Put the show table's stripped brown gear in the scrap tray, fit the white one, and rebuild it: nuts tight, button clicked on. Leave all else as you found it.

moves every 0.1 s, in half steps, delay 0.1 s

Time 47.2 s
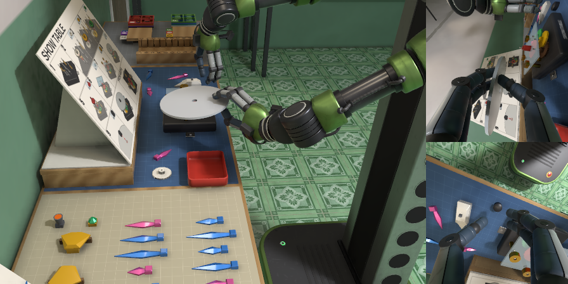C534 R497643547500600500551500414031t500475646i512524647m488524647e588564547 L506626474430483569488599512000t500508643i512492646m488493646e613562437

R486456480500546500500 L519484371500486502500
R480464473500546498500 L520484369502486502500
R475474468500546498500 L522484370502484502500
R470486462500546498500 L524484370502482502500
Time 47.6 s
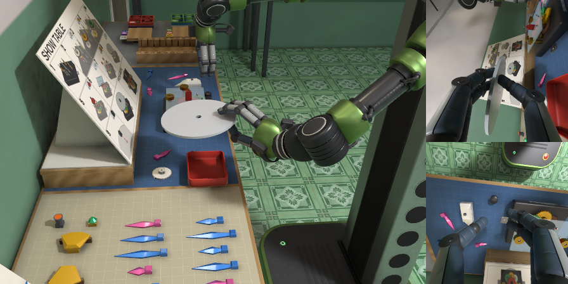C534 R494636543499600500526500403032t500475645i512524647m488524647e583564546 L509623452425483564487599511000t500508643i512492646m488493646e614561445

R468494460500546500500 L527484373500480502500
R469496458500546500500 L529482373500478502500
R470498460500546500500 L533482372500478502500t500474484i500525486
R472498463500546500500 L537482373500476502500
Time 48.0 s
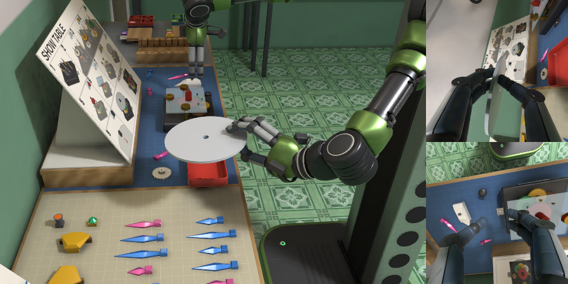C534 R488635536500600500499500400032t500475645i512524647m488524647e572563543 L513621430418484554487599509000t500508643i512492646m488493646e608562451

R473498467500546500500 L537482373502474502500
R478498470498546500500 L537482373500474502500
R481500475498546500500 L535484381500476502500
R484500480498546500500 L527488416500482502500
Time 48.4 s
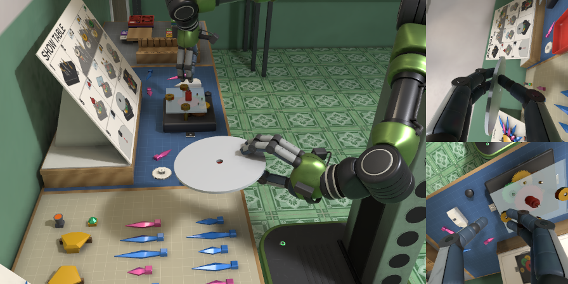C534 R484635531500600500473500404032t500475645i512524647m488524647e561561539 L519619409411484542486599508000t500508643i512492646m488493646e601563451

R488502483500544500500 L515492454
R491506488500542500500
R495510493500536500500
R497508497500524500500
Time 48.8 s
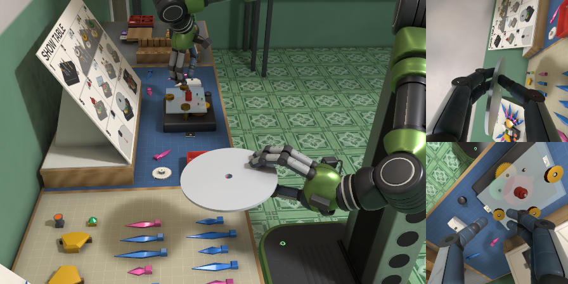C534 R481636528499600500450500414032t500475645i512524647m488524647e554559537 L522618400408483537485599507000t500508643i512492646m488493646e598563448

hold
hold
L502498500500500502500
hold
hold
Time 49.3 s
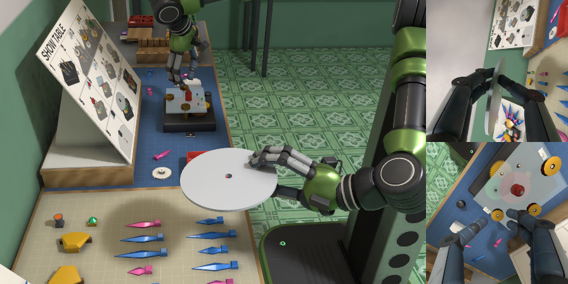C534 R481637528500600501443500418032t500475645i512524647m488524647e551558536 L521617400408483537484599507000t500508643i512492646m488493646e598563448

R502508502498500500500t500501500i500499500m500499500
R502514502
R502520502
R503522503
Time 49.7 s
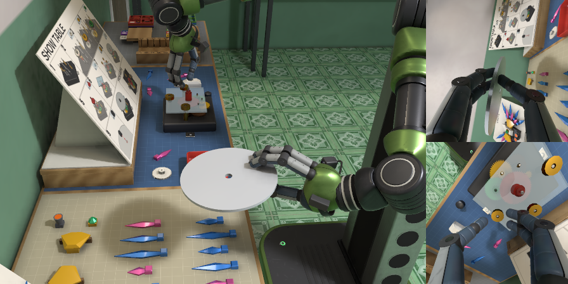C534 R481638528500600500443500418030t500476645i512524647m488523647e551557536 L521617400409483536484598507000t500508643i512492646m488493646e598563448

R502518500
R504514501 Li500526485
R502508500
hold
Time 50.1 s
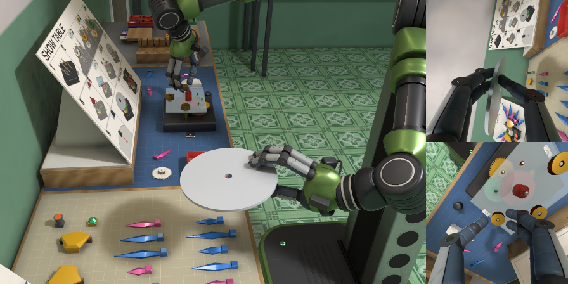C534 R481641528500600500443500418030t500476645i512523647m488523647e549557536 L521617400409483536484598507000t500508643i512492646m488493646e598563448

hold
Rt500504500i500495500m500495500
Rt500505500i500494500m500494500
Rt500505500i500494500m500494500
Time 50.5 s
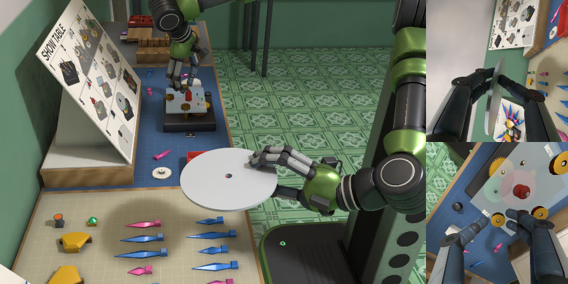C534 R481642528500600500443500418028t500477645i512522647m488522647e549557536 L521617400409483536484598507000t500508643i512492646m488493646e598563448

Rt500505500i500494500m500494500
Rt500505500i500494500m500494500
Rt500500499i500499500m500497500
Rt500509497i500493497m500493497
Rt500517492i500486494m500487494
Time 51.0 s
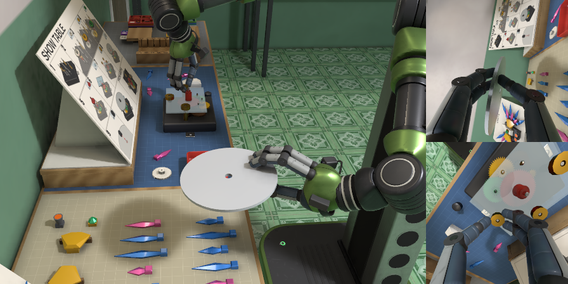C534 R481642528500600500443500418018t500481646i512517648m488516648e549557536 L521617400409483536484598507000t500508643i512492646m488493646e598563448

Rt500524489i500481492m500482492
R502498502500492500500t500522489m500482492
R502498502500480500500 Lt500475485
R500498500500456500500t500521490i500482492
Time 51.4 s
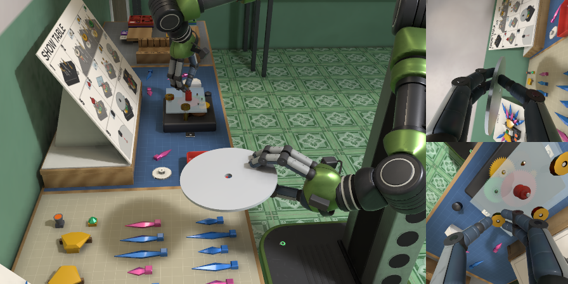C534 R481642528500600500445500417014t500484644i512515647m488515647e549557536 L521617400409483537484598507000t500508643i512492646m488493646e598563448

R500498500500432500500
R500498500500404500500
R500498500500384500500
R500498500502372500500
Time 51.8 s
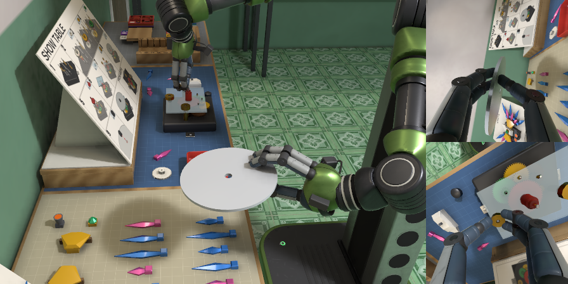C534 R481642528501600499483499402014t500484644i512515646m488515646e554559537 L521617400409483537484598507000t500508643i512492646m488493646e598563448

R500498500502368502500 L502498500
R500498500502366502500
R500498498500364502500
R502498498500364502500
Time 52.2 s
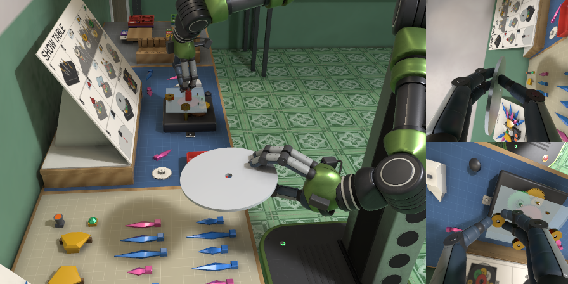C534 R481642528501600500555499416014t500484644i512515646m488515646e567562540 L521617400409483537484598507000t500508643i512492646m488493646e598563448

R502498498500368502500
R502498498499380504500
R502498498499396504500
R500496500499424504500
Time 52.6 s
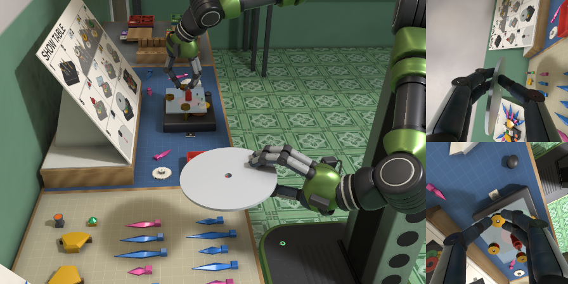C534 R480642528502600500597498475014t500484644i512514646m488515646e577564544 L521617401409483537484598507000t500508643i512492646m488493646e598563448

R500496500499450504500t500516493i500487495m500487495
R500496500498482502500t500506498i500496498m500495498
R500494500498510502500t500499500i500501500m500501500
R502494500498546500500t500498500i500502500m500502500
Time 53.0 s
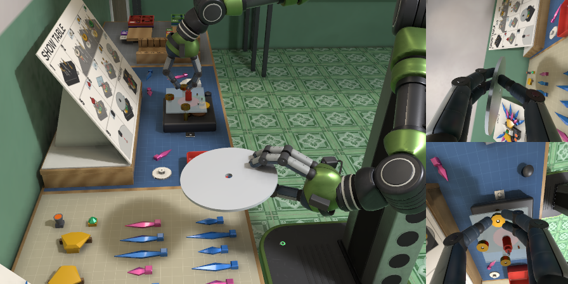C534 R480642527500600500600500502016t500483645i512516646m488516647e580564545 L522617400409483536484598507000t500508643i512492646m488493646e598563448

R502494500500576500500t500497500i500502500m500502500
R502496502500606500500t500497500i500503500m500503500
R502496502502628500500t500497500
R501498504502640500500 Li500527484m500524487
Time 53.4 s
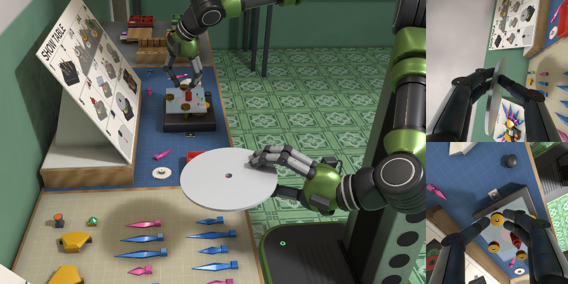C534 R481641528501600499591498458022t500479645i512519647m488519647e577564544 L522617400409483536484598507000t500508643i512492646m488493646e598563448

R500496502502644502500t500499500i500502500m500502500
R502498502502644500500i500502500m500502500
R502498502502646500500
R504498501502646498500
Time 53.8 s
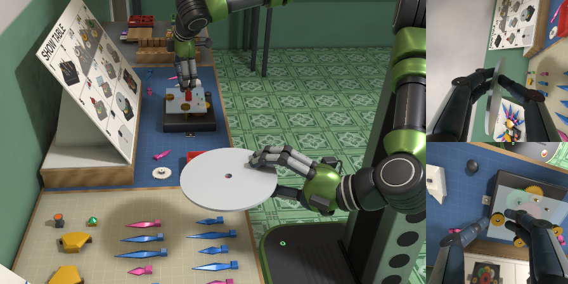C534 R481641528500600499531499405026t500478645i512521647m488521647e567562540 L521617400409483536484598507000t500508643i512492646m488493646e598563448

R504500501502644498500
R506502501501632496500t500499501
R506502501501616496500t500503501i500496500m500495500
R504500501499586496500t500504501i500495500m500494500
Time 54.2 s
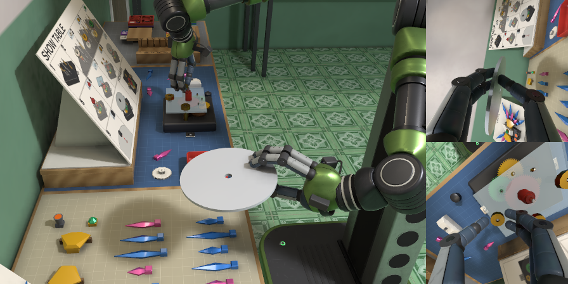C534 R481642528499600500461499408027t500477645i512521647m488522647e553558536 L521617400409483536484598507000t500508643i512492646m488493646e598563448

R504498501498556498500t500505500i500495500
R504498501498522498500t500506500i500495500m500494500
R502500500500492500500t500501500i500495500m500499500
R502500500500456500500t500505498i500496498m500495498
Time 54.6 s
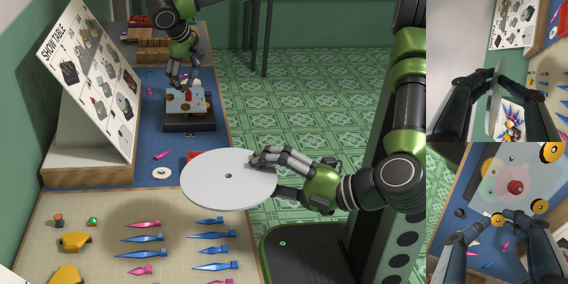C534 R481642528500600500429500429018t500482646i512517647m488517648e547556536 L521617400409483536484598507000t500508643i512492646m488493646e598563448

R502500500500422500500t500514494i500490496m500489495
R502500500500392500500t500522489i500484493m500483493
R500500500500372500500t500523488i500482492m500482492
R500498500500360500500t500522489
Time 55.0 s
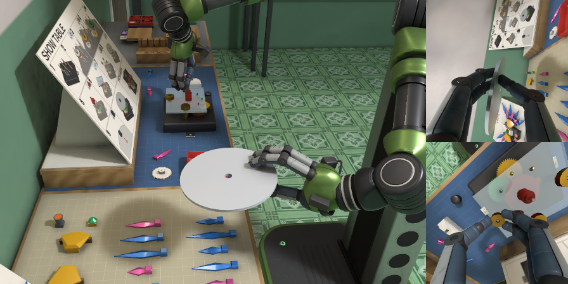C534 R481642528500600499467500406014t500484645i512515646m488515646e552558536 L521617400409483537484598507000t500508643i512492646m488493646e598563448

R502498498500356500500m500483493
R502498498502354502500
R502498498502354502500 Lt500476486m500524486
R504498499502354502500
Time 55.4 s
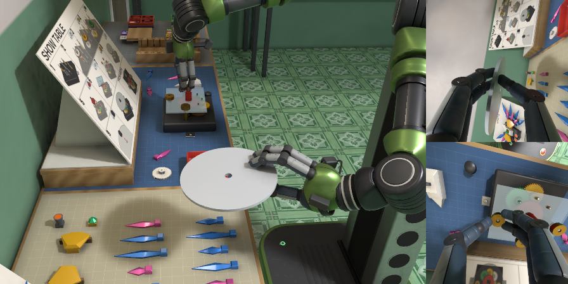C534 R480642528501600499546499411014t500484644i512515646m488514646e565562539 L521617400409483537484598507000t500508643i512492646m488493646e598563448

R504498501500356502500
R502498500499366504500
R502496500499384504500
R502496500499414504500
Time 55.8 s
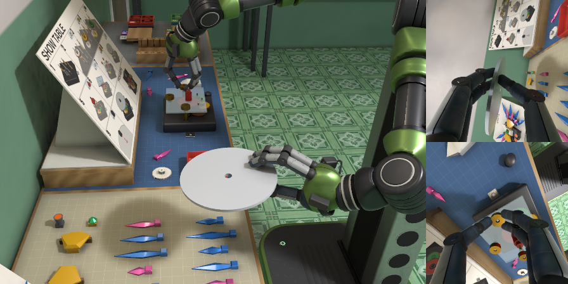C534 R480642527502600500596498472014t500483644i512515646m488514646e576564544 L521617400409483536484598507000t500508644i512492646m488493646e598563448

R502496502499444504500t500517493i500487495m500488495
R500496502499478504500t500506498i500495499m500496499
R500494502500508502500t500499500i500501500m500501500
R502494502500544502500t500498500i500502500m500501500
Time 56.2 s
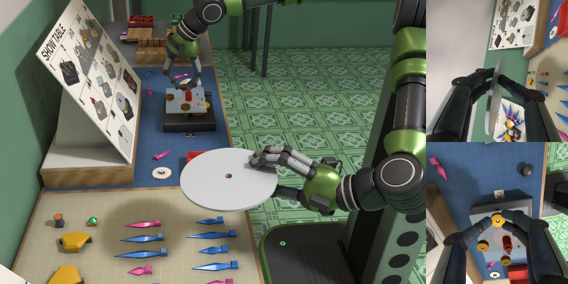C534 R480642527501600500600499501015t500483645i512516647m488515646e579564545 L522617400409483536484598507000t500508644i512492646m488493646e598563448

R502494502500576500500t500497500i500503500m500502500
R502494502500606500500t500497499i500503499m500502499
R502496502500626500500m500502499
R500496502502638502500t500499500i500502500
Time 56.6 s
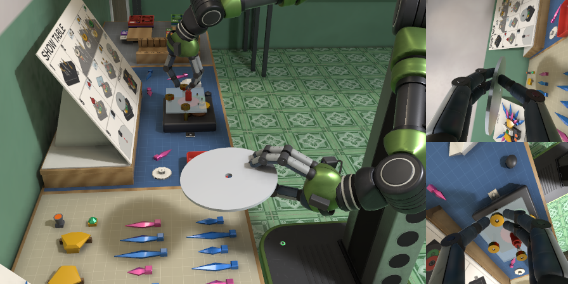C534 R481641528502600500591498458022t500479645i512519646m488517646e577564544 L521617400409483537484598507000t500508644i512492646m488493646e598563448

R500496502502644502500i500502500m500503500
R500496502504646501500i500502501m500503501
R502498502502646500500t500499501
R504500501502646498500
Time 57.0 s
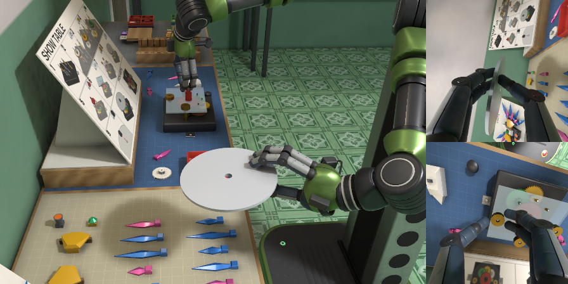C534 R481641528500600499531499405025t500478645i512521646m488520646e567562540 L521617400409483536484598507000t500508644i512492646m488493646e598563448

R504500501500642498500i500501500m500501500
R504500501501632496500
R504500501501616496500t500504500i500496500m500496500
R504500501500586498500t500505500i500495500m500495500
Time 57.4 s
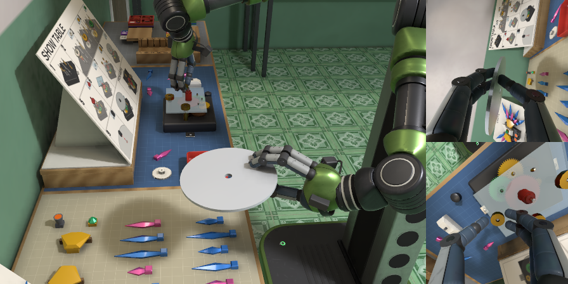C534 R481642528499600500454499411027t500477646i512522647m488521647e553558536 L521617400409483536484598507000t500508644i512492646m488493646e598563448

R504500501498558498500t500505500 Li500527483
R504498501498530498500t500505500i500495500m500495500
R504498501498514500500t500501500i500499500m500495500
Rt500501500m500499500
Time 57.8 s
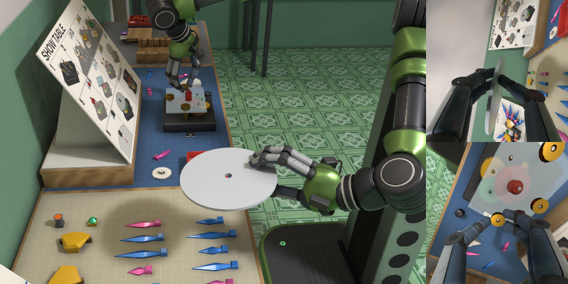C534 R481642528500600500428500431018t500482646i512518647m488517647e547556536 L521617400409483536484598507000t500508644i512493646m488493646e598563448

Rt500510496i500493497m500494497
Rt500517493i500487495m500488495
Rt500517493i500486495m500487495
R502498500500494500500m500487495
R500498500500486500500
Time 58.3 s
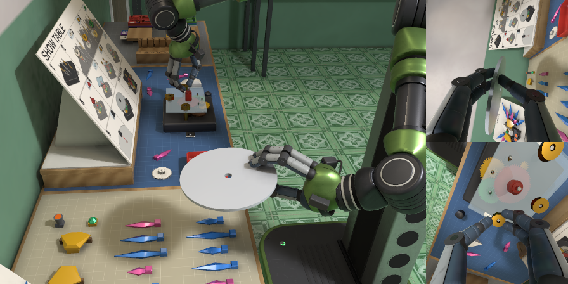C534 R481642528500600500427500432015t500484645i512516646m488516646e547556537 L521617400409483536484598507000t500508644i512493646m488493646e598563448

R500498500500466500500
R500500500500438500500t500516493m500487495
R500500500500406500500
R500500500500382500500t500518492i500486495m500485494
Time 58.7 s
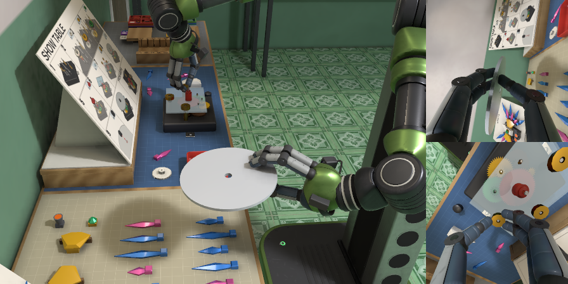C534 R481642528500600500439500420015t500484645i512516646m488515646e549557536 L521617400409483537484598507000t500508644i512493646m488493646e598563448

R500500500500366500500t500520491i500484494m500484494
R500500500502358502500t500522489i500483493m500483493
R500500498502354502500
R500498498502354502500m500483493
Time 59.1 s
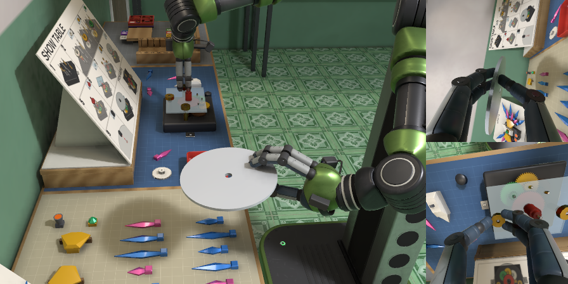C534 R481642528501600499517499401014t500484645i512515646m488515646e560560538 L522617400409483537484598507000t500508644i512493646m488493646e598563448

R502498498500354502500
R502498498500354502500
R502498498500362502500
R502498498499374504500
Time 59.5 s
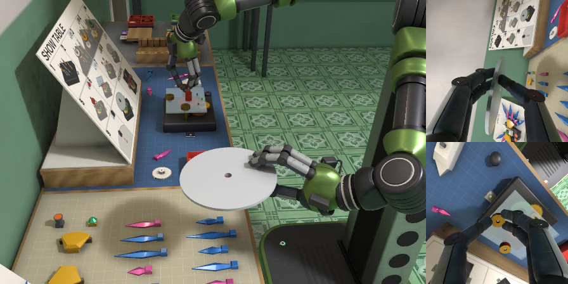C534 R480642528502600500585498447014t500484645i512515646m488515646e573563543 L521617401409483537484598507000t500508644i512493646m488493646e598563448

R502498498499400504500
R502498500499428504500
R502496500499462504500t500511496i500492497m500491497
R502496500498492502500t500499500i500499500m500499500
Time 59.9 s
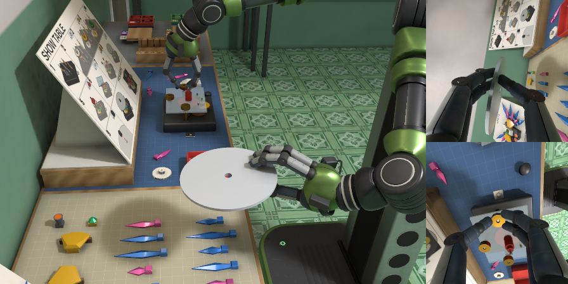C534 R480642527501600501600499496014t500484645i512515646m488515646e579564545 L521617400409483536484598507000t500508644i512493646m488493646e598563448

R502494500498526502500t500498500i500501500m500501500
R502494500500560500500t500498500i500502500m500502500
R502494502500594500500t500497500i500504500m500504500
R502496502500620500500
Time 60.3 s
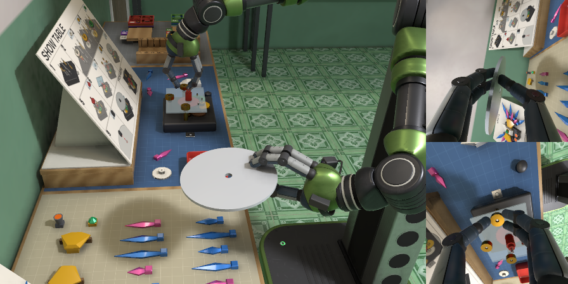C534 R481641527501600500598499482020t500480645i512517646m488517647e579564545 L522617400409483536484598507000t500508644i512493646m488493646e598563448

R500498502502634502500
R500498502502642502500
R500498502502644502500i500501500m500502500
R502498502502646500500t500499500i500502500
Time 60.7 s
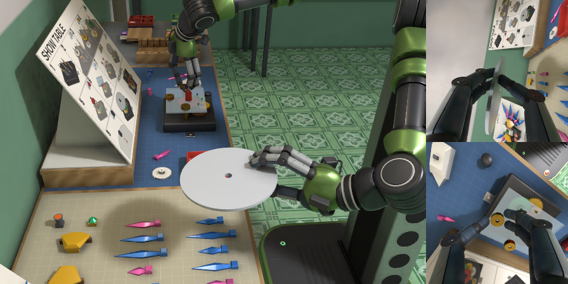C534 R481641528500600499559499419024t500478645i512520647m488520647e571563542 L521617400409483536484598507000t500508644i512493646m488493646e598563448

R503498503502646498500
R504500501500646498500m500501500
R504500501501638496500
R504502501501626496500 Lt500476487i500527483
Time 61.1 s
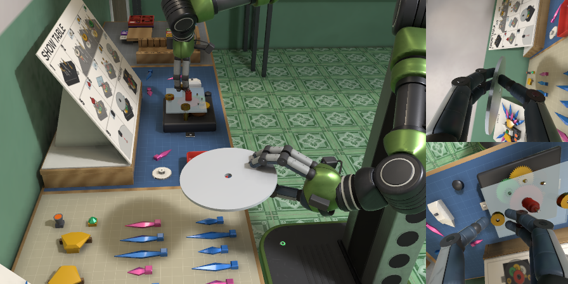C534 R481641528499600499480499402027t500477645i512522647m488521647e558560537 L521617400409483536484598507000t500508644i512493646m488493646e598563448

R506500501501602496500t500504500i500495500m500495500
R506500501500572498500
Rt500504500i500495500m500495500
R502498500498506500500t500504500i500495500m500495500
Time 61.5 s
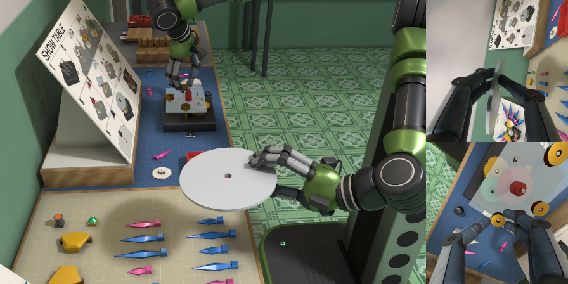C534 R481642528500600500433500426021t500480645i512519647m488519647e548556536 L521617400409483536484598507000t500509644i512493646m488493646e598563448

R502500500498472498500t500505500i500499500m500494500
R500500500498440500500t500504499i500496499m500496499
R500500500500408500500t500512495i500489496m500490496
R500500500500382500500t500519490i500484493m500485493
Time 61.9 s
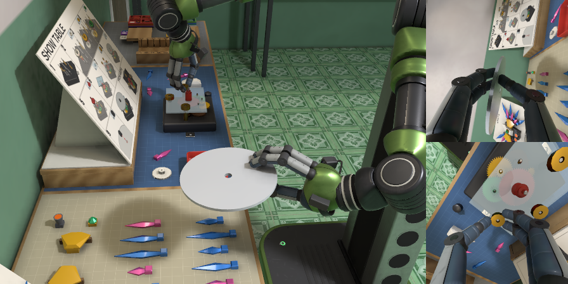C534 R481642528500600499445500417017t500482646i512517647m488516647e549557536 L521617400409483536484598507000t500509644i512493646m488493646e598563448

R502500500500366500500t500522489i500483493m500483493
R502498500500358500500m500484493
R502498498502354502500
R502498498502354502500
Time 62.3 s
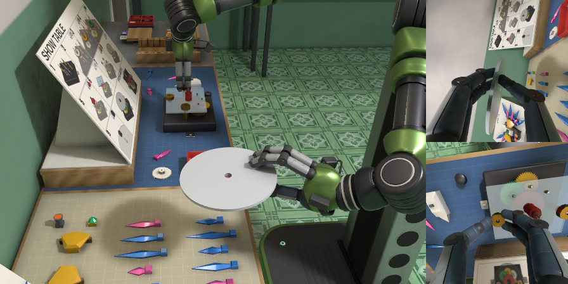C534 R481642528501600499517499401014t500484644i512515646m488514646e559560538 L521617400409483537484598507000t500509644i512493646m488493646e598563448

R502498498502354502500
R504498499500354502500
R504498501500362502500
R502498500499374504500
